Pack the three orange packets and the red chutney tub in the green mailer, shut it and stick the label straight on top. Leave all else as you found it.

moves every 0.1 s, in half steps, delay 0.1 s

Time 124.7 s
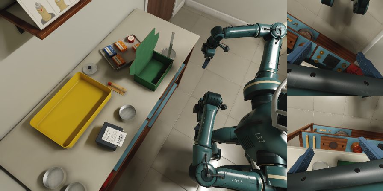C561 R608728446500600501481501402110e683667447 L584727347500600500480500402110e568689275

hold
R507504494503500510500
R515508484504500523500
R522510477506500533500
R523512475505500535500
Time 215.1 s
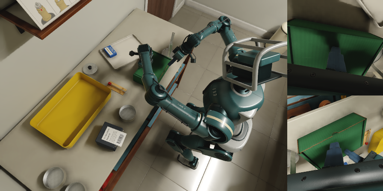C561 R553734439450586488455463419000e635698496 L519746446512596523548474584000e525687359

R497502503
hold
hold
hold
R490488524487524488500 L500480489499504502500e502478490
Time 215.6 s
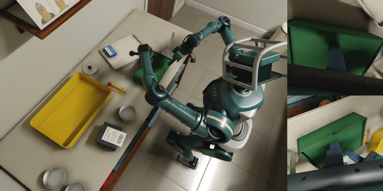C561 R553734440450586488455463419000e635698496 L519746446512597523548474584000e525687359

R482476545475550477528 L498448473499510508540
R478468554470562473500 L492438441501520518540
R481468553472560474500 L488456411500532526540
R479468556471560475500 L482472394499538530538
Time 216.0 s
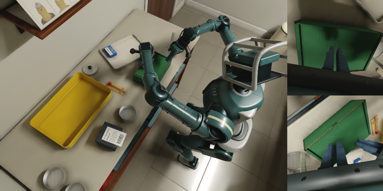C561 R549730449460591489425460446017e632695495 L518737437506597522559479578016e523678348

R479466558471560475500 L481478391498538532500
R480468561471560475500 L481482391498536532500
R481470563471560475500e482480491 L479484392498536532500
R483476569471560475500 L477490391496536531500
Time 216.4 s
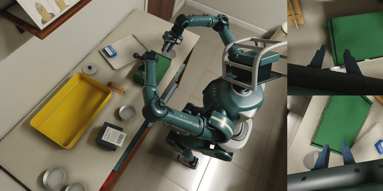C561 R545724460470594485406468487028e629693494 L515733417492597521578493562048e522673330

R483480575470560473500 L475492391494536530500
R482486583471560471500 L474496393494534530500e518510386
R482488583472554474500 L474498393494532532500e524518387
R489492554483534484500 L474502393494530532500e529532386
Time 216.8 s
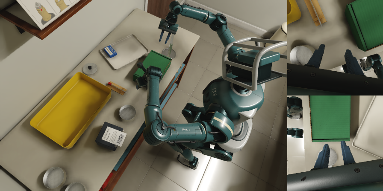C561 R541719478482595473408493540028e621690490 L509731392473594524592517536050e525675300

R496498520493512495500 L474504394492530531500e534546389
L472504392490528530500e540562389
R500500500502500501500 L472504392490526530500e550576393
L472506392489526532500e562590395
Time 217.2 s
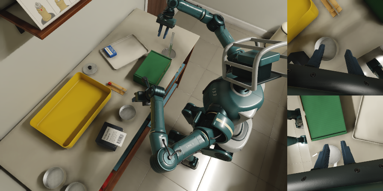C561 R540718483483594469413500549028e620690490 L504732372460588526591537517050e531683282

L472508392487524532500
L472508392485522531500
L474508394485520531500
L474508393485518531500e599628453
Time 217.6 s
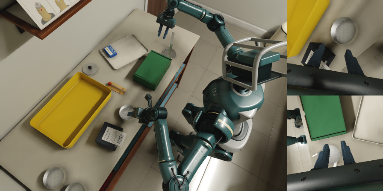C561 R540718483483594470413500549028e620690490 L497733346444578528580560495050e551711259

L472510394485516531500
L465518404484512528500
L463522420486510524500e579560491
L476516454491506516500e546534499
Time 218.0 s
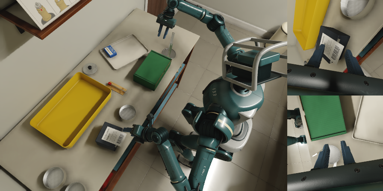C561 R540718483483594470413500549028e620690490 L492735327432568528566573482050e567729254

hold
hold
hold
hold
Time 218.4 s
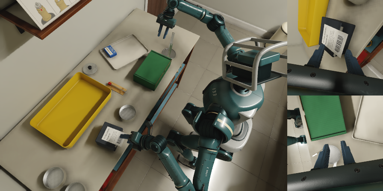C561 R540718483483594470413500549028e620690490 L489737322428564527560577477050e573733254

hold
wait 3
L483518506500498500500
L465536512
L462542515
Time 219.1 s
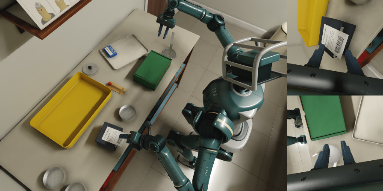C561 R540718483483594470413500549028e620690490 L485741323428564526560577478050e571731254

L470532511500500500460
L483516506500500500460
L495504502500500500460
L501496498500500500460
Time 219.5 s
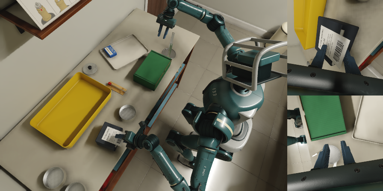C561 R540718483483594470413500549028e620690490 L481745324428564526560577478031e568728254

L503496499
L504496500
L504498500
L503498497
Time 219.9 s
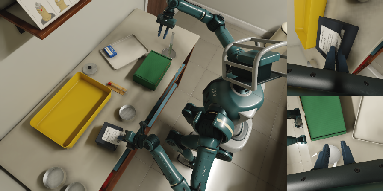C561 R540718483483594470413500549028e620690490 L481744324428564526560577478001e568729254

L505500498
hold
hold
hold
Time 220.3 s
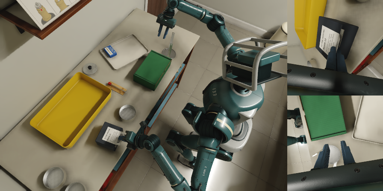C561 R540718483483594470413500549028e620690490 L482744324428564526560577478000e569729254

L500484500
L503466499
L510452497
L515444495
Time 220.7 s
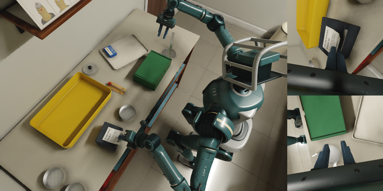C561 R540718483483594470413500549028e620690490 L483738324428564526560576478000e568728254

L520438493e492500503
L522436498e485498505
L518446535499502502500
L512458576500504504500
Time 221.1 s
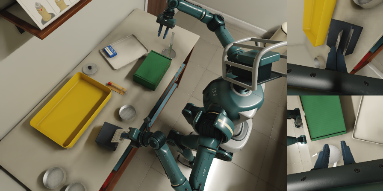C561 R540718483483594470413500549028e620690490 L487727323428564526560577478000e566727254

L513472602500506504500
L516482610500506504500
L519486613500506504500
L521488614501506503500
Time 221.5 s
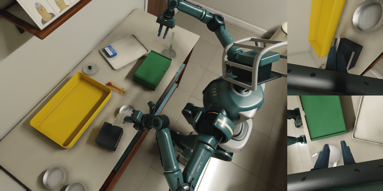C561 R540718483483594470413500549028e620690490 L490721345427562529557579475000e552712258

L525490614501506503500e426398571
L529490611501506503500e434400583
L535492607501504503500e442408595
L541496607502504501500e448418606
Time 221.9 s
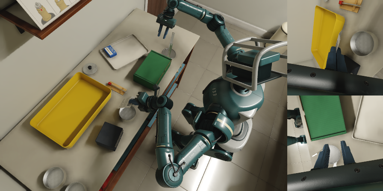C561 R540718483483594470413500549028e620690490 L496719371427560532554580473000e533686278

L547498607502506501500e458428615
L551500603502506501500e468440617
L556502602500506500500e476448624
L556504602e483458627
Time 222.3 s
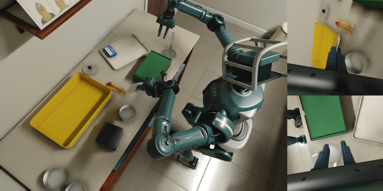C561 R540718483483594470413500549028e620690490 L506719391427560534553580472000e527675297

L554508602500504500500e492468626
L551510603502504501500e498478622
L547508603501506498500e507486617
L544508606e515494614
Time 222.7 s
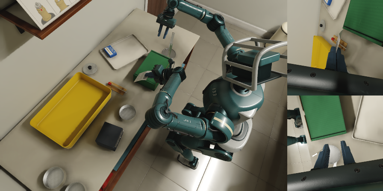C561 R540718483483594470413500549028e620690490 L518721415429560536552580471000e525667330

L543508608501504498500e522500612
L542510610501504498500e526508607
L539508606501504496500e529512598
L535508600
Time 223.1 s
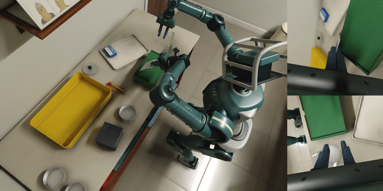C561 R540718483483594470413500549028e620690490 L526723435430561538553579470000e529667348

L521504565501502498500
hold
L498498499
hold
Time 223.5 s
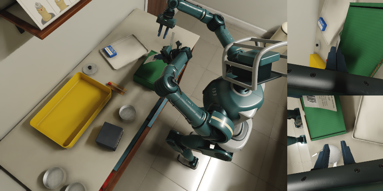C561 R540718483483594470413500549028e620690490 L530724446431562539554579469000e534669361

L500502500
L499518504
L500534504
L509536499500498500500
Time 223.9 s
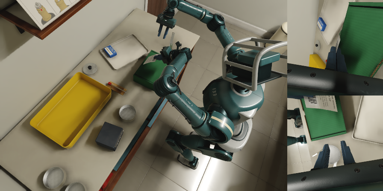C561 R540718483483594470413500549028e620690490 L530726447431562539554579469000e533670361

L518528492
L522526487
R498504495 L523532486
R488530471 L523540486
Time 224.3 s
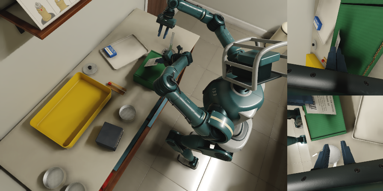C561 R540718482483594470413500549028e620690490 L534733445431562538554579470000e534673364

R475556445 L522542489
R468570431 L516540493
R468570431 L509536493
R468572431501502498500e474524490 L506526496
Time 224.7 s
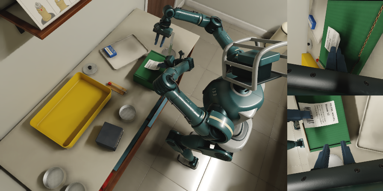C561 R535730471483594470413500549028e618694490 L537741443431562538554579470000e534676366

R468570429e471520486 L504518500
R465556426e463520481 L502508501
R465542427e462514476 L500502500
R469532442 Le503496499
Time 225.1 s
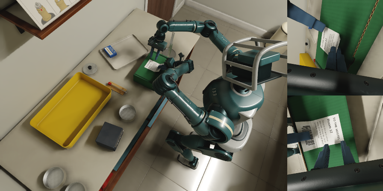C561 R527744454483594471413500549028e610700485 L538744443431562538554579470000e534678368

R480528464
R491522485
R499518497
R500516500
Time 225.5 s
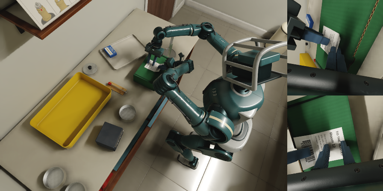C561 R524747450483594471413500549028e607701483 L538744442431561538554579470000e534678368

hold
hold
L499498502500500500512
L497496501
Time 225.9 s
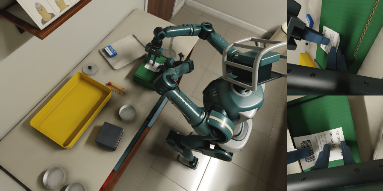C561 R524747450482594471413499549028e607701484 L538744442431561538553579470000e534678368

L495494502
L497494501
L508496497
L517498490501502498500
